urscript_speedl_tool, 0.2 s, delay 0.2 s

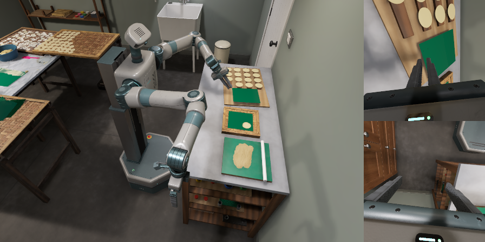R -26 921 440, 0 100 0, 26 0 96, 128. L 359 1030 1346, 61 78 -17, 75 -63 -20, 14. Base. Camera 1971, -1 72 69, 100 1 0

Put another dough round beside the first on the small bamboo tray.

speedl(in_tool([0.000, 0.002, -0.001, 0.00, 0.00, 0.00]), a=5) # right
rq_move(0) # right
speedl(in_tool([0.267, -0.064, -0.042, 0.04, 0.16, -0.20]), a=5) # left
rq_move(222) # left
set_base([0.000, 0.000, 0.00])
